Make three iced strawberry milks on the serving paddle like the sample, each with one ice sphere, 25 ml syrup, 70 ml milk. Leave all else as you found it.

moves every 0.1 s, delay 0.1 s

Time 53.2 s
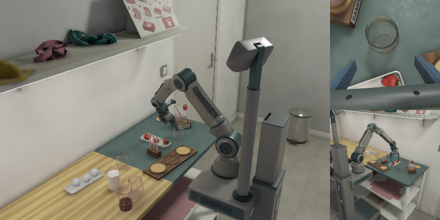C524 R504726686534589529565500424104e521619607

R484495544505483495500
R484495544506483496500
R485496544506483496500
R485498544506483496500
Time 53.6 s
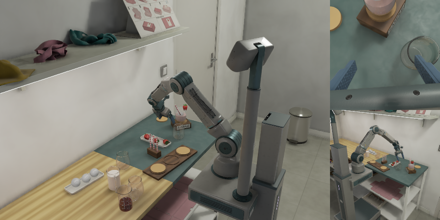C524 R497724704531584543581500442104e517626613

R485499545506482496500
R484499545507482497500
R485499544507483498500
R485500544507483498500
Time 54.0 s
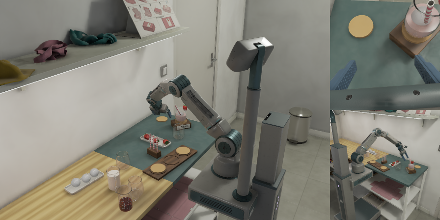C524 R490724723523579557593499464104e515632621

R487503542507483499500
R492507539506484499500
R499515534505487499500
R506527529504491500500
